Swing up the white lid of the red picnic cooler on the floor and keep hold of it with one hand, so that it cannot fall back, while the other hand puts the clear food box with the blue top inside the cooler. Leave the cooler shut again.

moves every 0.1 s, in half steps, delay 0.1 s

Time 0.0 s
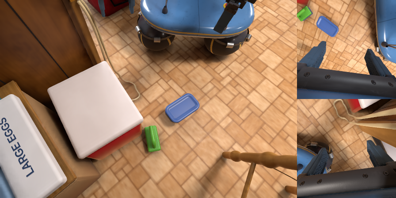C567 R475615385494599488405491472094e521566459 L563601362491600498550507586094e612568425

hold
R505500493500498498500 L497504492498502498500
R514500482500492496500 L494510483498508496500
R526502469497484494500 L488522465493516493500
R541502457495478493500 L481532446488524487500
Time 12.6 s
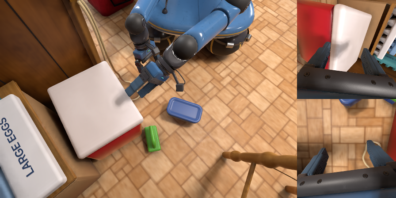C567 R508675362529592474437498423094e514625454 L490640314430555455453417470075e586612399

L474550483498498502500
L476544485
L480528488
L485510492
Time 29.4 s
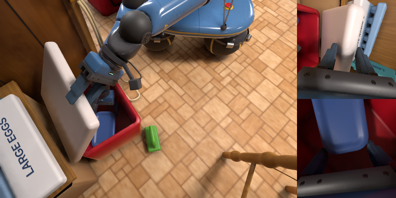C567 R454697314498593463400498501094e490613402 L457604293435551444456414472045e555567378

R501482508
R499468512
R500456514
R501442510
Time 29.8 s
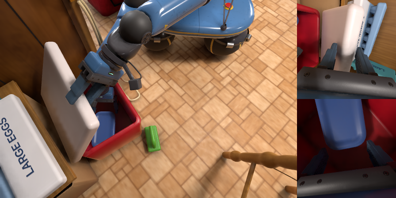C567 R454690317498593463400498501094e492616407 L457604293435551444456414472045e555567378

R502430504498500502500
R504420500
R504416500498498502500
R505414511497498504500
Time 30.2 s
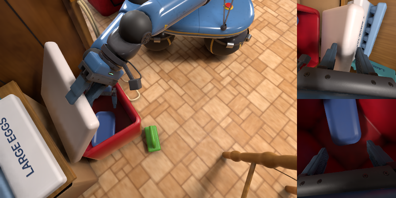C567 R455675317497592462400497501094e494618410 L457604293435551444456414472045e555567378

R507416523497500504500
R510420531497500504500
R513424539495498505500 L500502500500500502517
R522434550495498507500 L502504502
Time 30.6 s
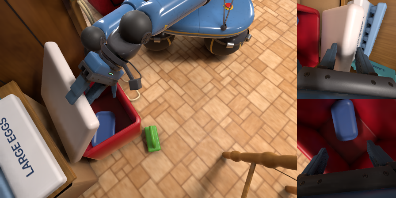C567 R457655324493590458400493500094e498621417 L457604293435551444456414473045e555567378

R535446558493498507500 L508508503
R547458567493498507500 L528520513
R552466574491498507500 L547530522502502502518
R554468578491498507500 L561548535504504500500
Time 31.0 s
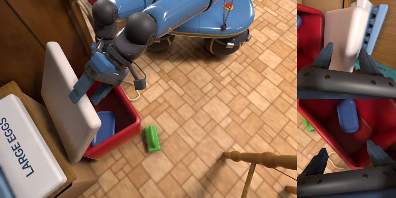C567 R467645338488587452401487500094e506625432 L462608295434551445457414472075e560581381

R556468582491498505500 L565560540504506500500
R554468582491498505500 L561578541504508500500
R550468576491498505500 L553586536506508499500
R538476560492498503500 L544590529506506501500
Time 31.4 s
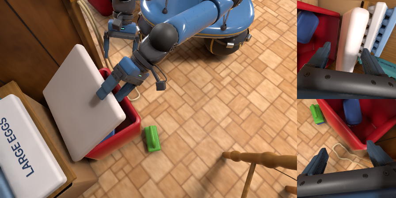C567 R477638354485583447402483500094e513625448 L474622303432553449455415472074e570596387

R525484539496498502500 L533590522504506501500
R514492518 L524582515502506502500
R505498505 L517568510502504502500
L511550507
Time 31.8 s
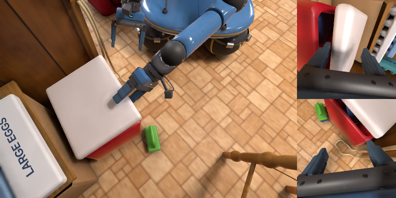C567 R482635361484582444402481499094e518624460 L481641307429554454455416471074e577604392

L509536507
L507522505
L504512503
L504506501
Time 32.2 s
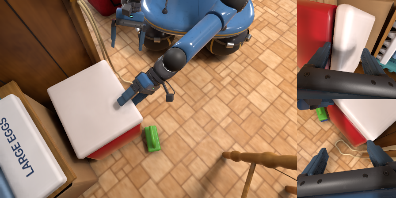C567 R482635361485582444402481499094e518624460 L483648308429554454455416471074e579605392

L504504501
L502502502
L502504504
L502506504
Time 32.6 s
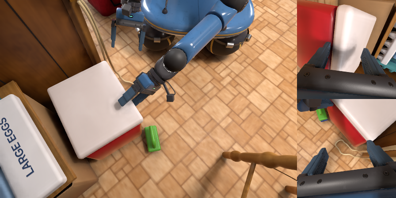C567 R482635361485582444402481499094e518624460 L483649308429554454455416471074e579606393

L504504503
L511502507
L520500512
L531490510
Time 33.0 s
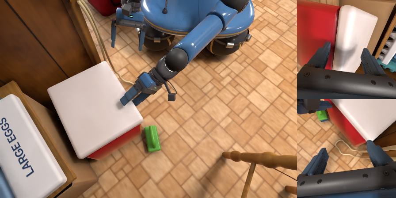C567 R482635361485582444402481499094e518624460 L486650310429554454455416471074e582608395

L545480505498498500500
L555476489498494500500
L558478477498492500500
L545484474498492502500
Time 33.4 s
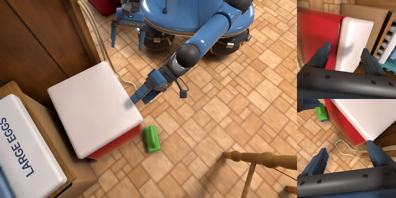C567 R482635361485582444402481499094e518624460 L496646309430553452456415470074e587612398

L528490482498494502500
L513494490
hold
hold
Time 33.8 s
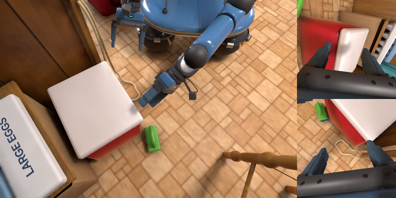C567 R482635361485582444402481499094e518624460 L501644306432552449458415470074e591614399

hold
hold
hold
hold
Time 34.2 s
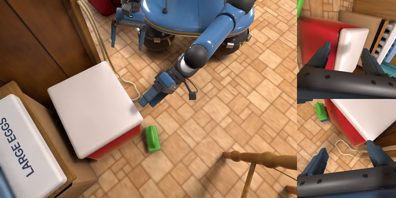C567 R482635361485582444402481499094e518624460 L501644306432552449458415470074e591614399

hold
hold
hold
hold
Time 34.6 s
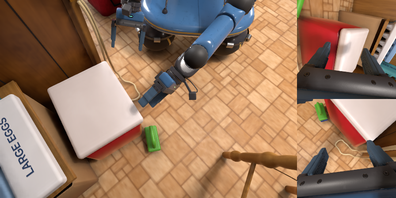C567 R482635361485582444402481499094e518624460 L501644306432552449458415470074e591614399

done
